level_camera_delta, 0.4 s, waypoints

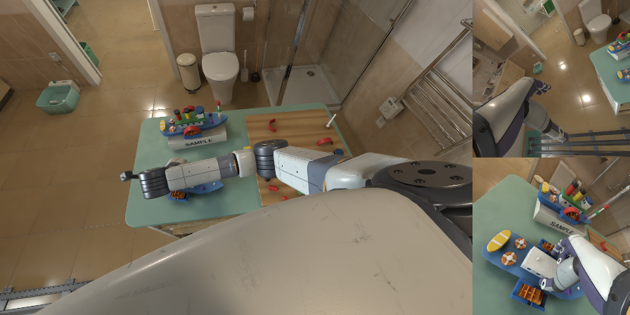R -215 637 281, -1 100 -2, 11 2 99, 38, tips 15 10 124, 14 83 125, 7 44 73, -10 41 63, -22 40 57. L -578 175 1, 0 100 0, 39 0 -92, 96, tips 15 12 123, 21 -106 124, 4 -106 125, -13 -107 122, -28 -104 102. Base. Head -23 60. Camera 706, 0 87 50, 100 0 0

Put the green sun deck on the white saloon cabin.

R566479514480474468509t500494500i500506500m500500501r500500502l500500502 L500500500 B500500500 E501500
